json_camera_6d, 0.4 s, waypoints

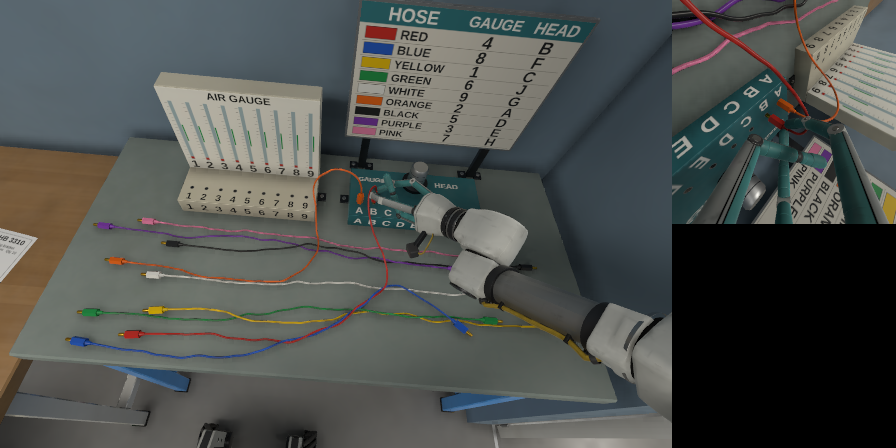R 96 -69 770, -56 -32 76, -21 -84 -50, 34, tips 0 53 154, 8 3 199, -7 4 199. Base. Camera 692, 6 -53 -84
{"arm": {"position": [0.096, -0.069, 0.770], "rotation": [-0.801, 0.442, -0.405, -0.208, -0.838, -0.504], "gripper": 0.034, "thumb": [0.000, 0.053, 0.154], "index": [0.008, 0.003, 0.199], "middle": [-0.007, 0.004, 0.199]}, "base": [0.000, 0.000, 0.000]}

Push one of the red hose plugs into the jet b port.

{"arm": {"position": [0.098, -0.062, 0.776], "rotation": [-0.804, 0.456, -0.382, -0.245, -0.839, -0.487], "gripper": 0.031, "thumb": [0.000, 0.054, 0.154], "index": [-0.006, 0.001, 0.194], "middle": [0.006, 0.000, 0.195]}, "base": [0.000, 0.001, 0.000]}
